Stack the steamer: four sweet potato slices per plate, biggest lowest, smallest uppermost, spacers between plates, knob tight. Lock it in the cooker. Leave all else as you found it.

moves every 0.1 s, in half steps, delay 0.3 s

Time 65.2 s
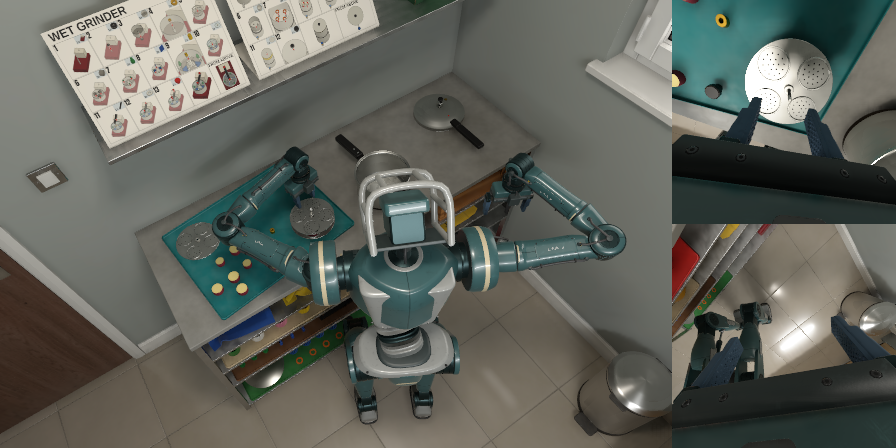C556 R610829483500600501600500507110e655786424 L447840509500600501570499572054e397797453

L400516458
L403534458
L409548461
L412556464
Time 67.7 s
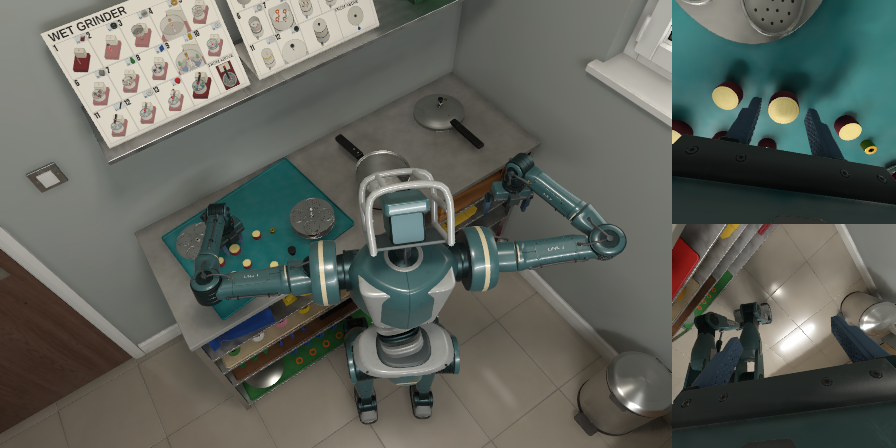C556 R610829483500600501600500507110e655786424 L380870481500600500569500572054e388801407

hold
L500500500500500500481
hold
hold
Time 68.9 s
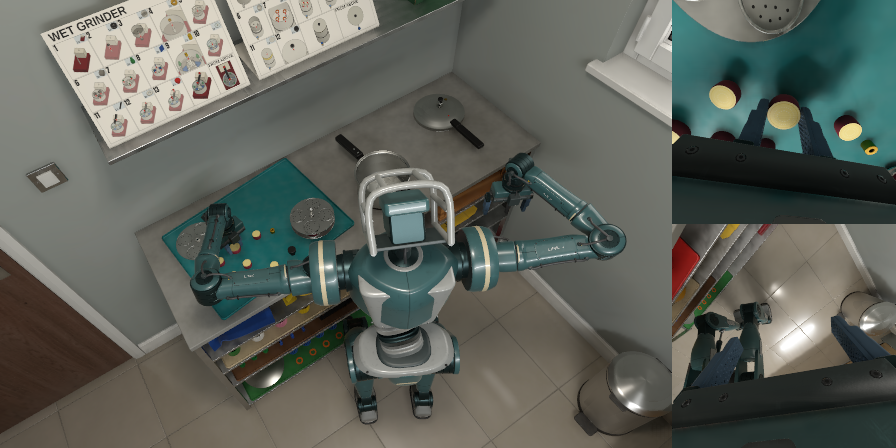C556 R610829483500600501600500507110e655786424 L381870481500600500569500572037e388801408

L591474555
Re499500501 L591478555e505500572
L592482556e510496579
L592484556e514496580
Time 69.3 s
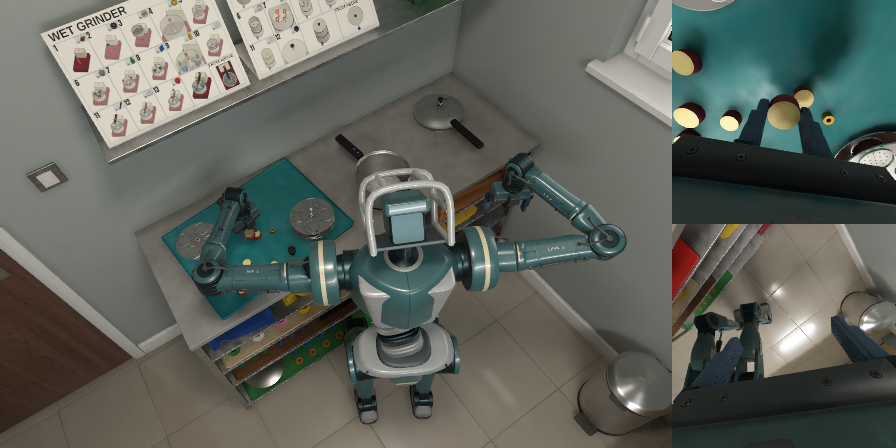C556 R610829483500600501600500507110e655786424 L397860491499600500569500572037e387802417

L595488556500500497500e520498585
L594490557e527498586
L594494557e533500586
L592498556e540500587
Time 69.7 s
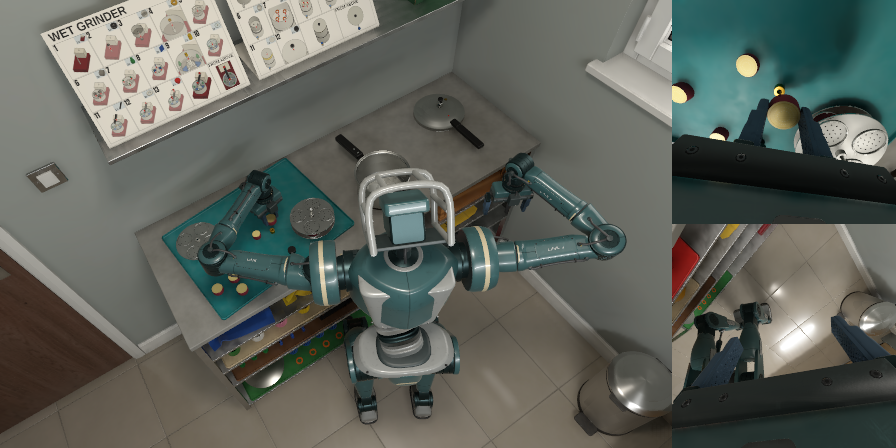C556 R610829483500600501600500507110e655786424 L417856503499600500569501572037e389802433

L592506556e545500584
L586514551
L558524534
L529530518
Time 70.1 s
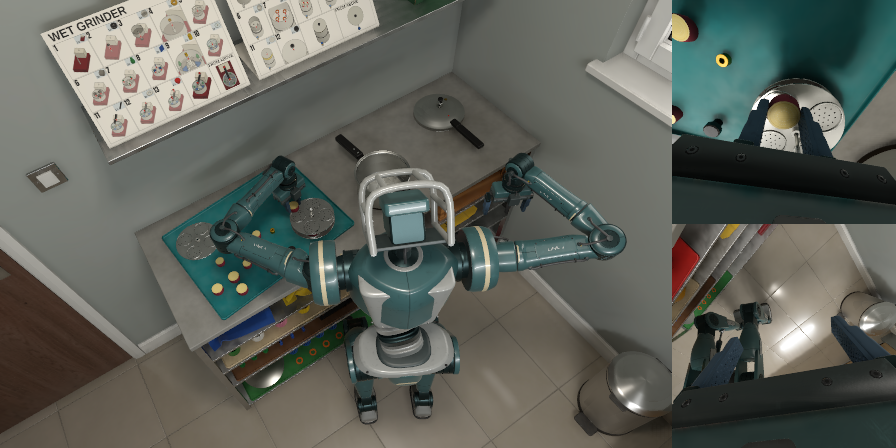C556 R610829483500600501600500507110e655786424 L436854515500600500569500572037e396802452

L509522505
hold
hold
hold
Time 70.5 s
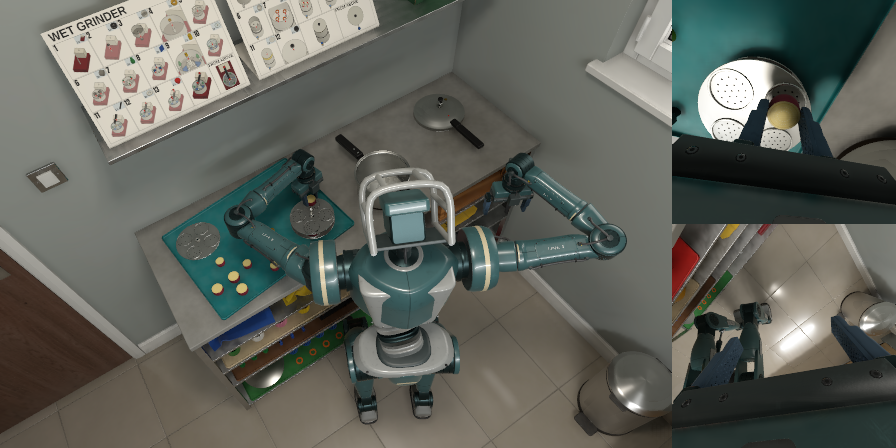C556 R610829483500600501600500507110e655785424 L449859523500600500569500572037e404804464

hold
L500508500
L500514500500500500510
hold
L500504500
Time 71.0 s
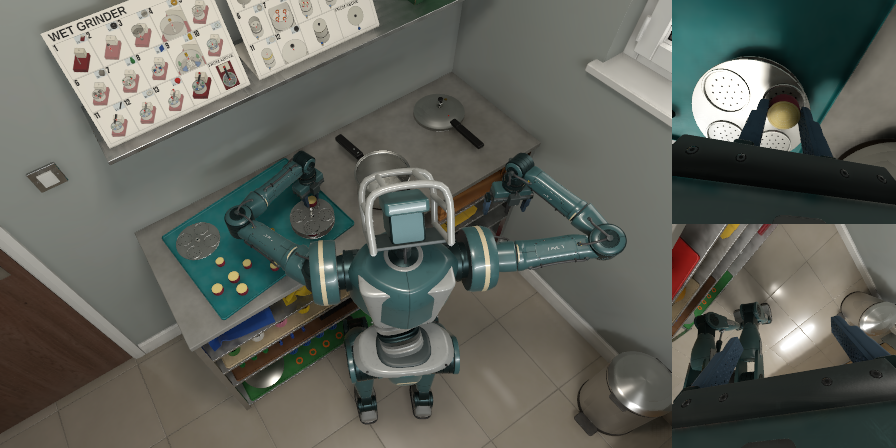C556 R610829483500600501600500507110e655785424 L450860523500600500569500572037e404804464

hold
L500498500
L499482499
L494464495500500500507
L480448474
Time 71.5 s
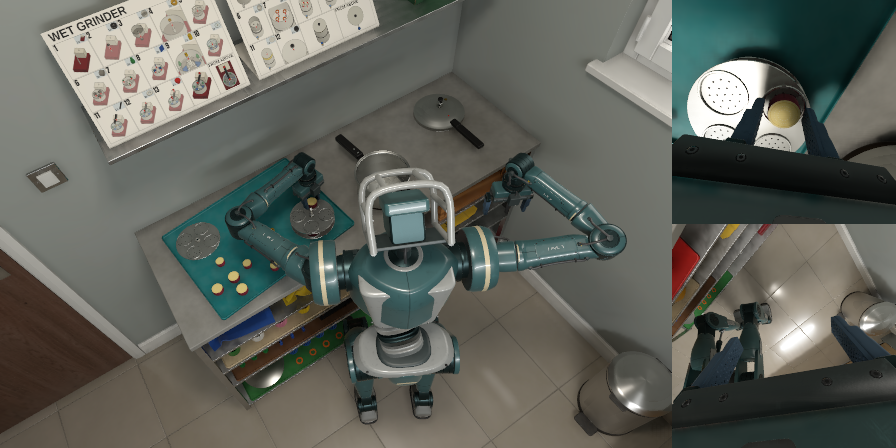C556 R610829483500600501600500507110e655785424 L450862523500600500569500572047e404805464

L463442448
L448452426
L440468417
L439482413
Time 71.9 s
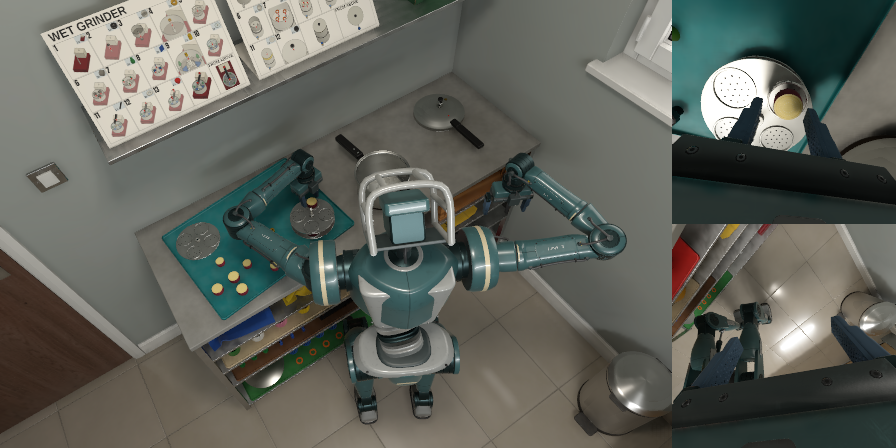C556 R610829483500600501600500507110e655785424 L449857522500600500569500572052e402803461

L437490411
L436496410
L436502410
L437506411
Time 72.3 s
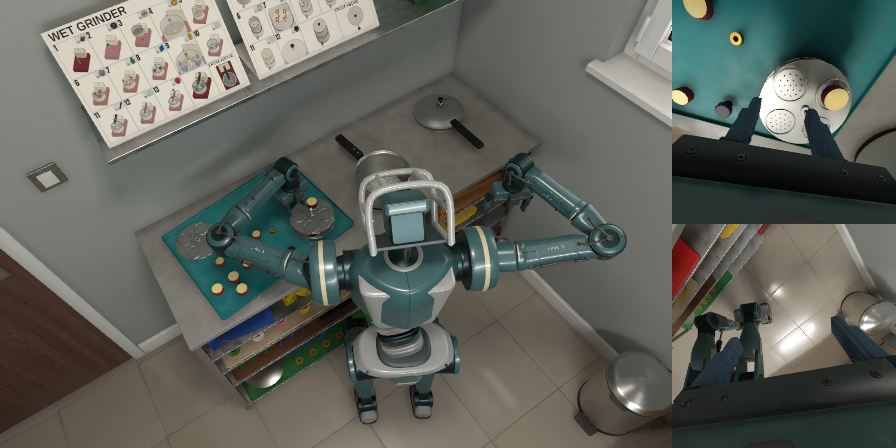C556 R610829483500600501600500507110e655785424 L436848504500600501569499572054e392801443

L437508411
L436512413e504506385
Re500500500 L436514413e517510383
L439518413
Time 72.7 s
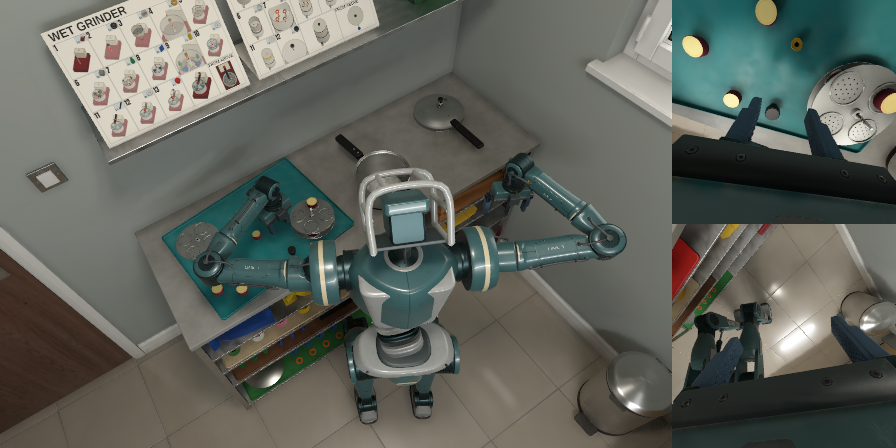C556 R610829483500600501600500507110e655785424 L423848485500600501569499572054e387801419

L439522413
L439528413499500501500
L439530415e546504407
L441540420e548502420
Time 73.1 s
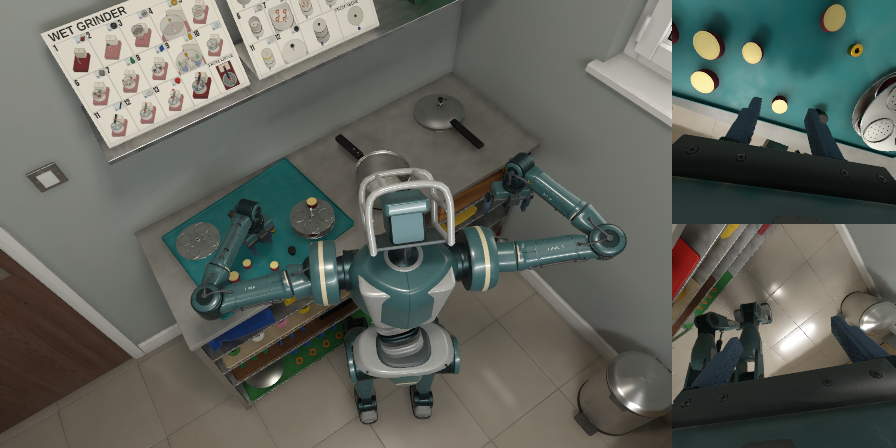C556 R610829483500600501600500507110e655785424 L410851467501600501569499572054e391803394

L447546428e545502433
L465544449e530498457
L482538473e515502484
L492522490
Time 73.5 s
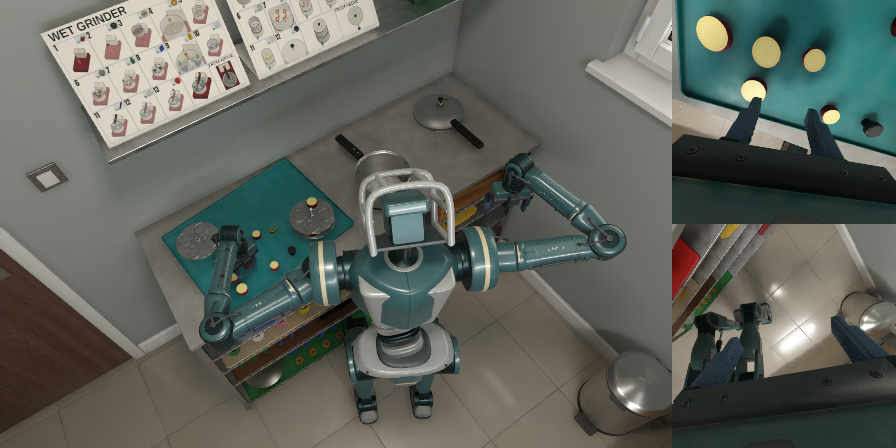C556 R610829483500600501600500507110e655786424 L397858448500600500569500572054e400803373

hold
L500500500
hold
L500502500
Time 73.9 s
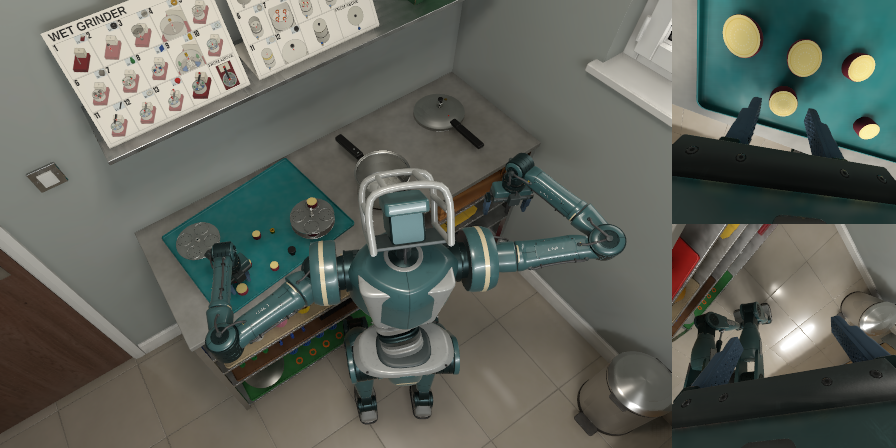C556 R610829483500600501600500507110e655786424 L392866441500600500569500572054e404803367

L500506500
L500512500
L500522500
L500528500
L500524500
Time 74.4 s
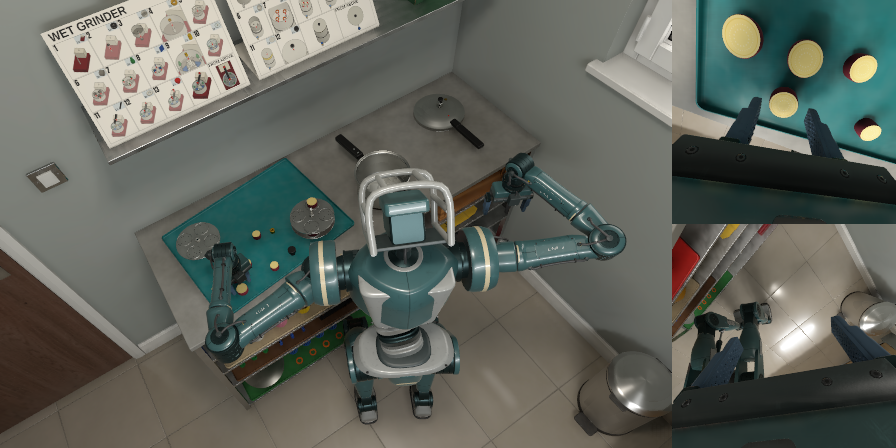C556 R610829483500600501600500507110e655786424 L392866441500600500569500572054e404803367

L500516500
L500508500
hold
hold
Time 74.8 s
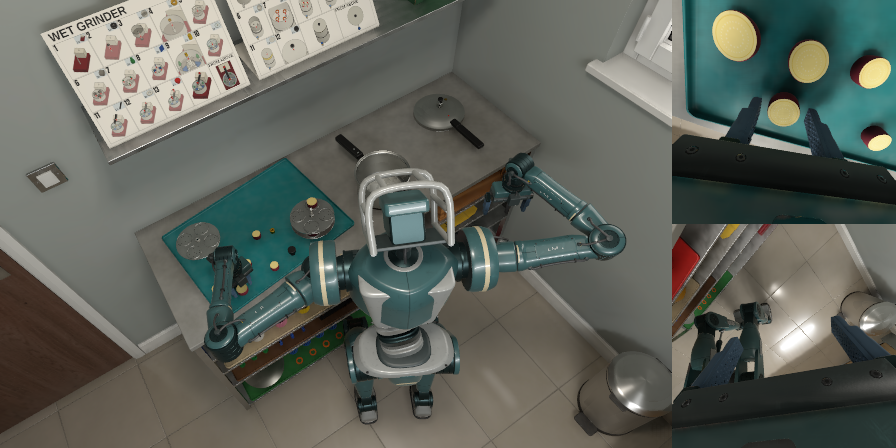C556 R610829483500600501600500507110e655786424 L392871441500600500569500572054e404803368

L500500500500500500481
hold
hold
hold
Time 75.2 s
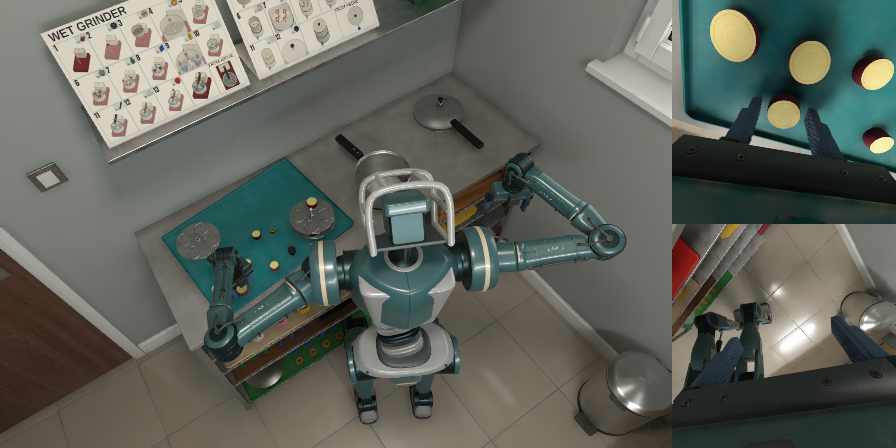C556 R610829483500600501600500507110e655786424 L392872441500600500569500572053e404803368

L500498500
L503484503
L510468509
L531456531e485502519
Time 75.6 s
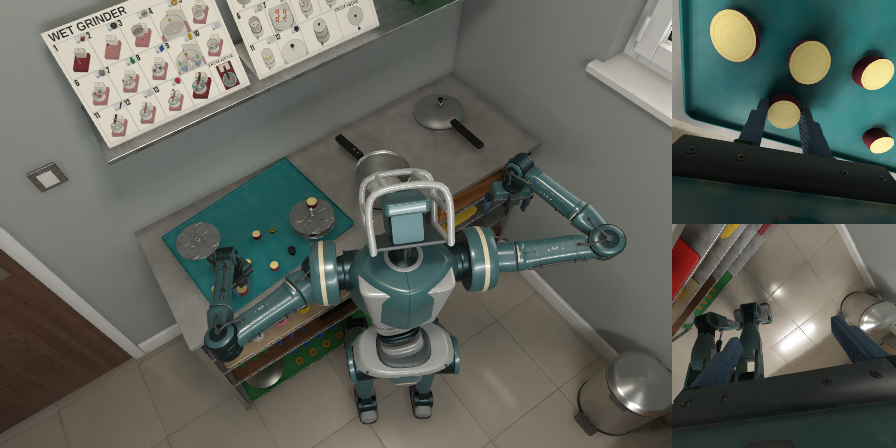C556 R610829483500600501600500507110e655786424 L392872441500600500569500572037e404803368

L555454555e470508543
L570460569e459506563
L575468573e455504580
L578476575
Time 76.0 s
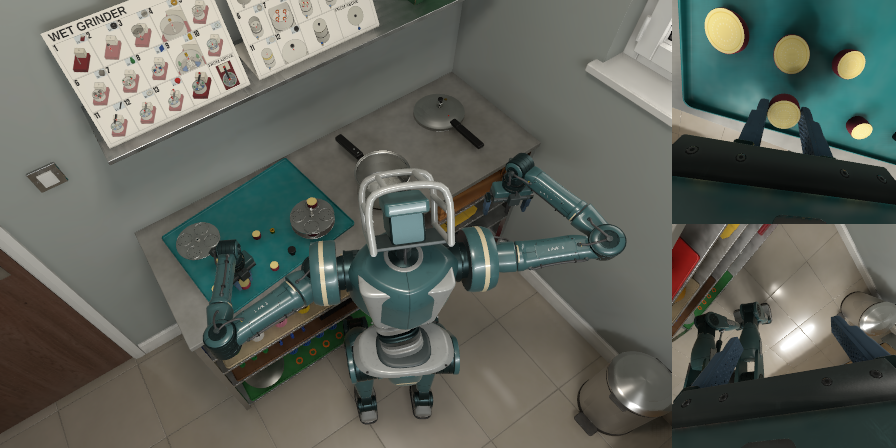C556 R610829483500600501600500507110e655786424 L396865445500600500569500572037e403803370

L576480574
L579482574
L579484574
L579488577
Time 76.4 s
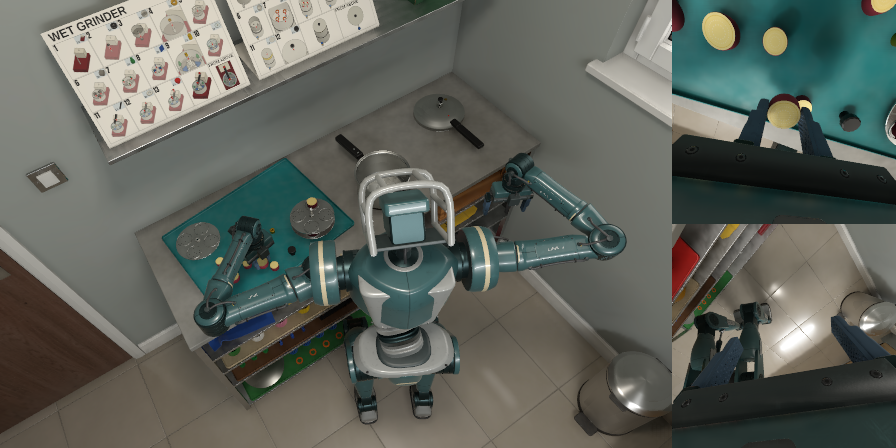C556 R610829483500600501600500507110e655786424 L412859461500600500569500572037e393804386

L579492577
L578494575
L579498577
L578506575e527490616
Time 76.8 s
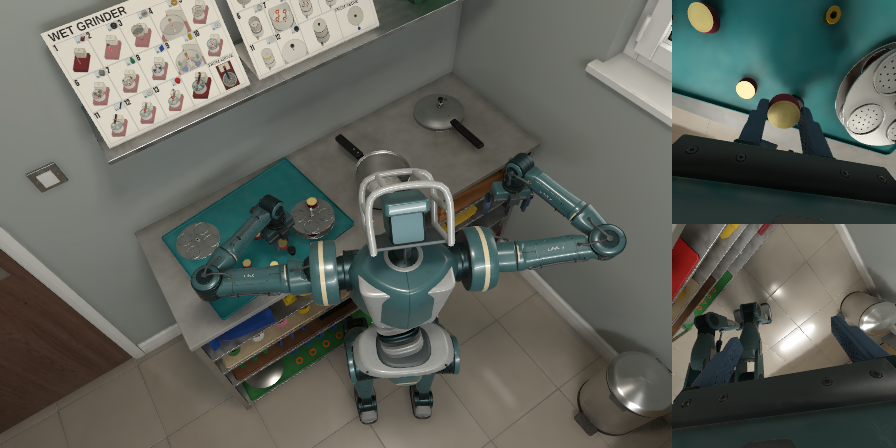C556 R610829483500600501600500507110e655786424 L428855477499600500569501572037e387802411

L573514568e531494606
L549522547e523500567
L525530523
L507520507
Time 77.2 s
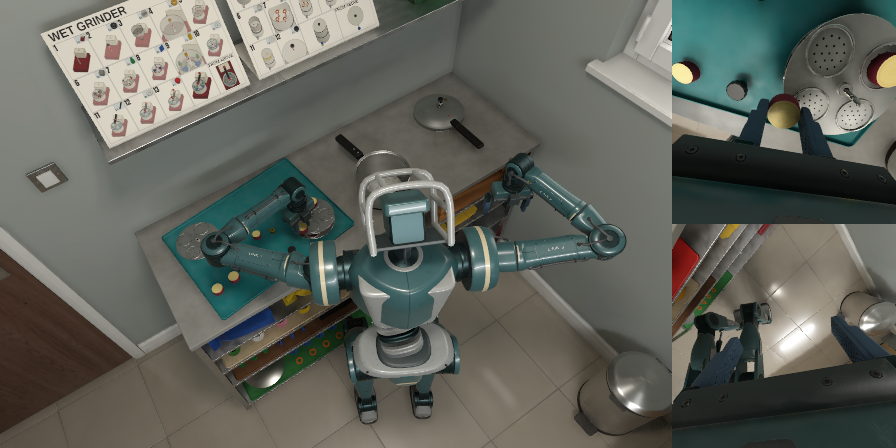C556 R610829483500600501600500507110e655786424 L443855491500600500569501572037e390801438

L501508501
hold
hold
L499504499
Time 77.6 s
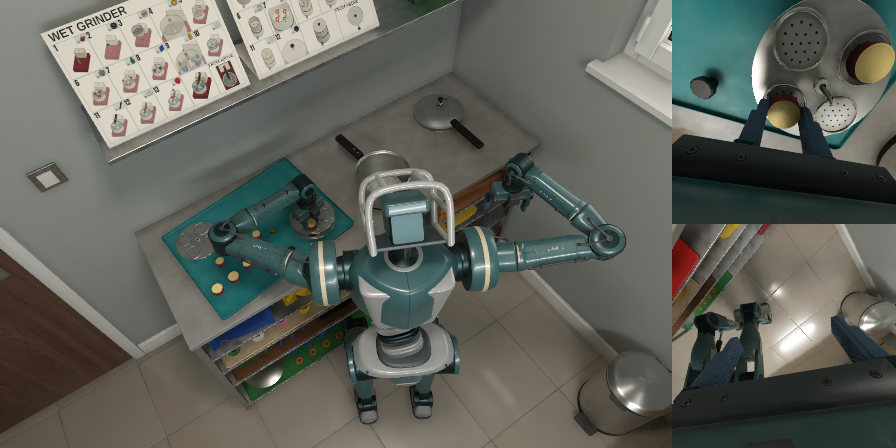C556 R610829483500600501600500507110e655786424 L450860498500600500569500572037e394801448

L499508501500500500510
L499508501
hold
hold
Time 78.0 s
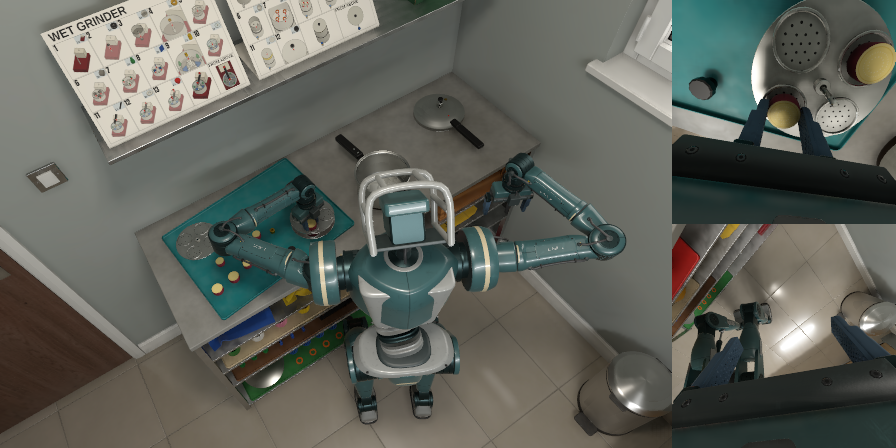C556 R610829483500600501600500507110e655786424 L450861498500600500569500572039e394802448

L501496499
L499482499
L493466496500500500507
L468458479
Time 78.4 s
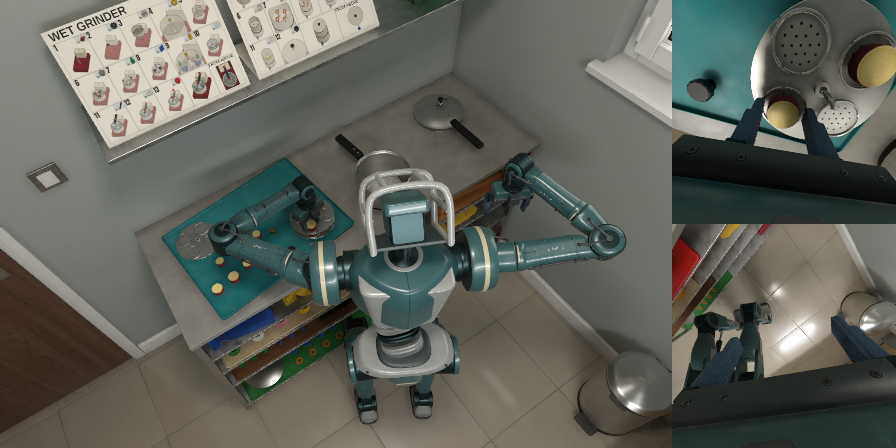C556 R610829483500600501600500507110e655786424 L450862498500600500569500572047e394802448

L438462458
L418476448
L412490442
L411500441
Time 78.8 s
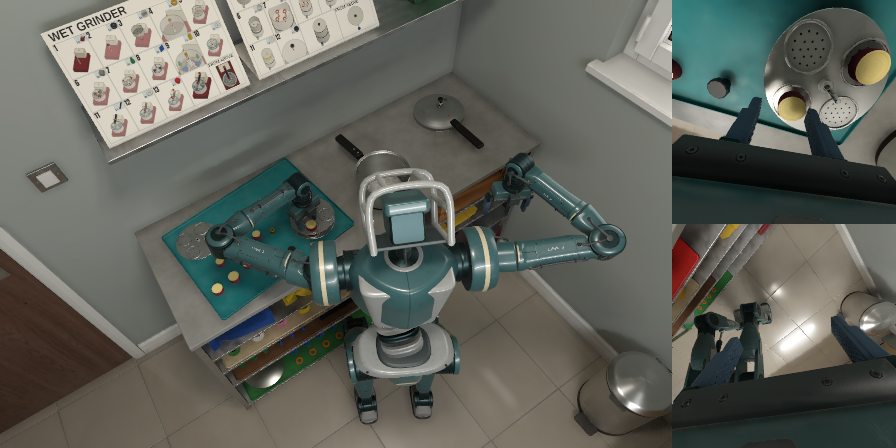C556 R610829483500600501600500507110e655786424 L447856496500600500569500572054e393801444

L411506441
L411512441
L411516441
L412516442
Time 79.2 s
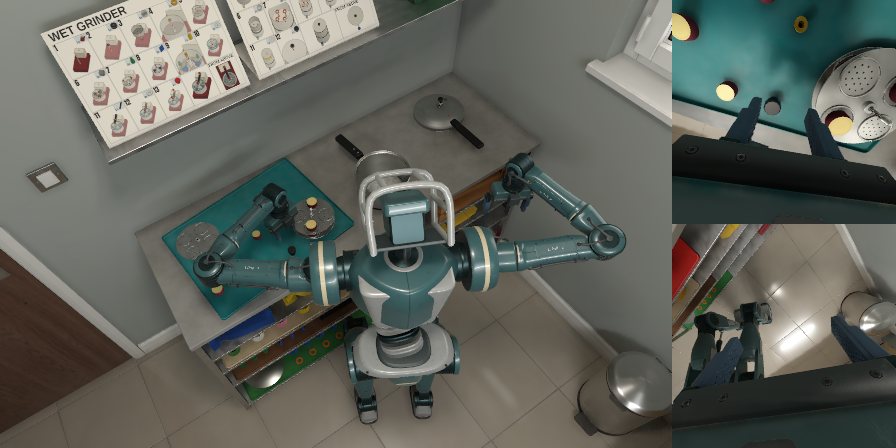C556 R610829483500600501600500507110e655786424 L427853483500600500569500572054e387802421

L411518444e521506414
Re499494499 L411522444e523510421
L412526442
L414528444
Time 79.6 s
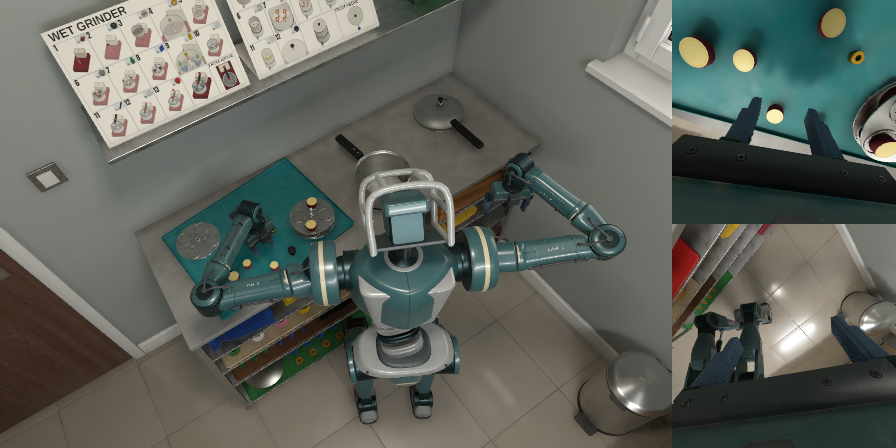C556 R610829483500600501600500507110e655786424 L410856472500600500569500572054e389802399

L419530446
L441526461
L462522474
L482514490
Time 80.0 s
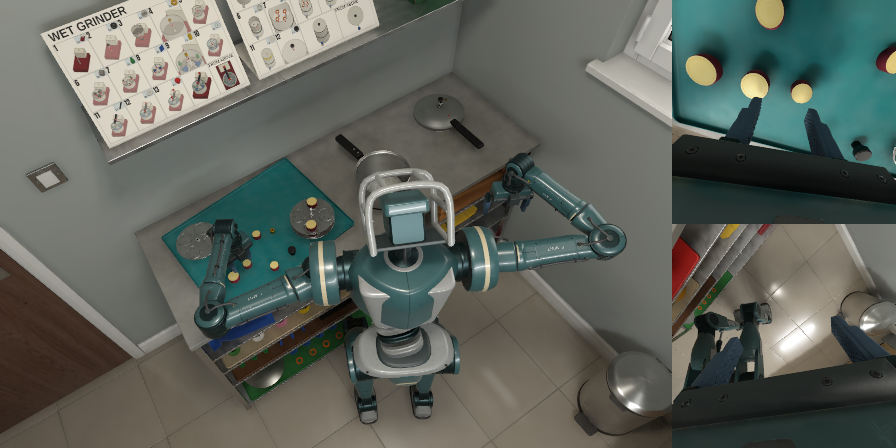C556 R610829483500600501600500507110e655785424 L392861459500600500569500572054e394803384

Le501508499
hold
hold
L500506500
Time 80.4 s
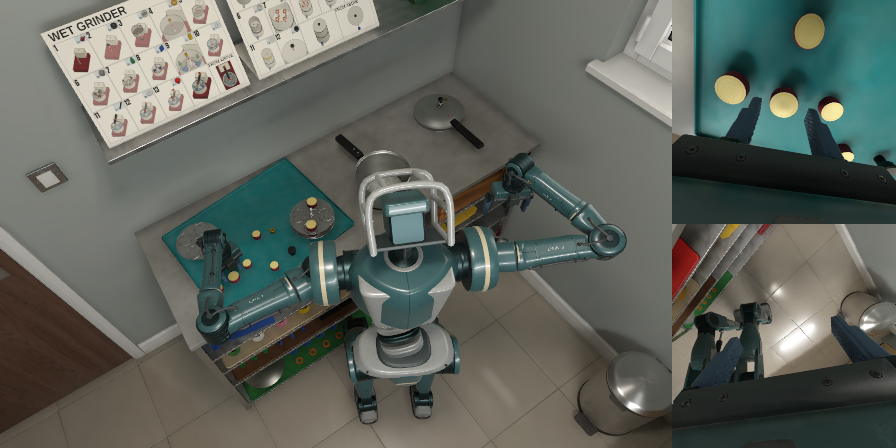C556 R610829483500600501600500507110e655785424 L383866453500600500569500572054e396803380

L500512500
L500522500
L501528499
L501524499
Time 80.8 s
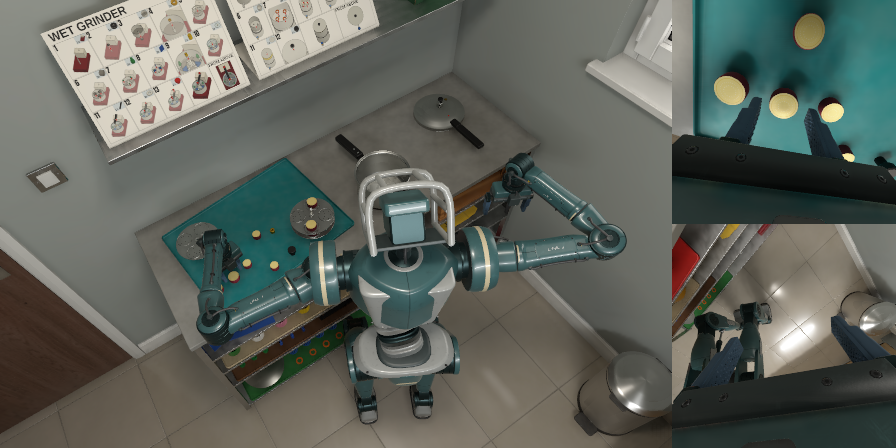C556 R610829483500600501600500507110e655785424 L383866453500600500569500572054e396804380

L500516500
hold
hold
L500500500500500500481
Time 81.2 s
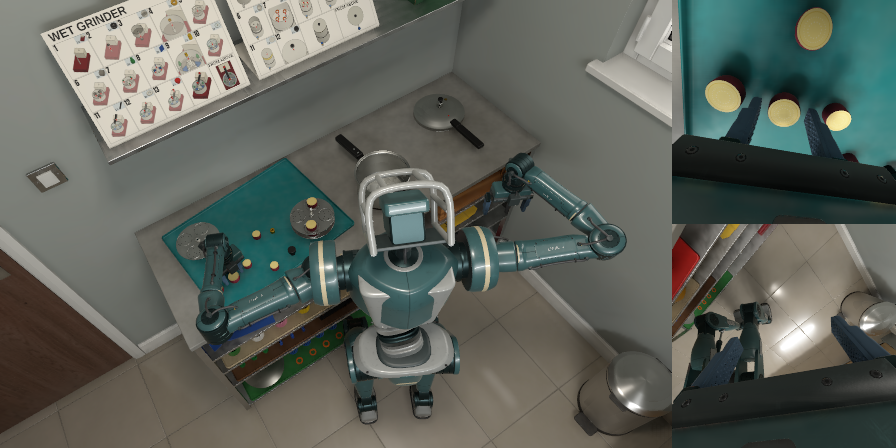C556 R610829483500600501600500507110e655785424 L383871453500600500569500572054e396804380

hold
hold
hold
L500498500
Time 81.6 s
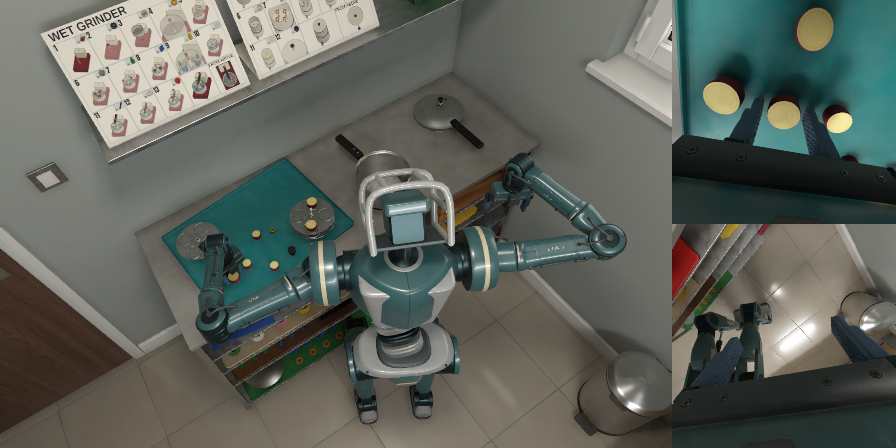C556 R610829483500600501600500507110e655785424 L383872453500600500569500572049e396803380

L501484501
L507466507
L527450527
L548444551
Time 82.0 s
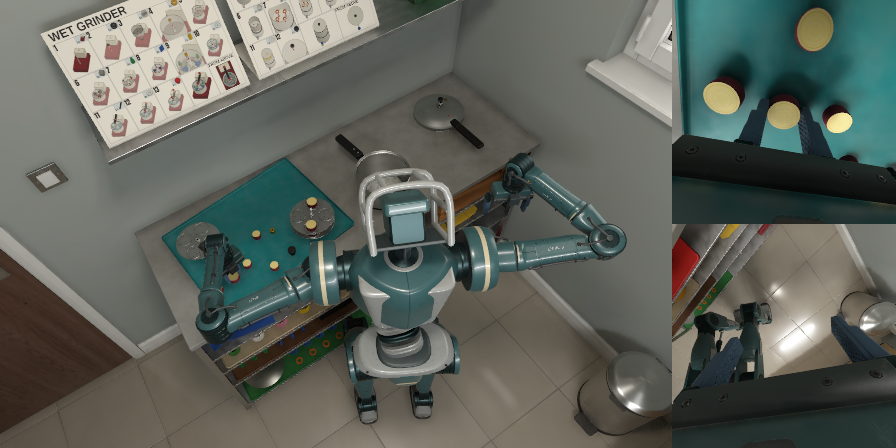C556 R610829483500600501600500507110e655785424 L383872453500600500569500572037e396803380

L563452568
L569464573
L572472576
L573478577
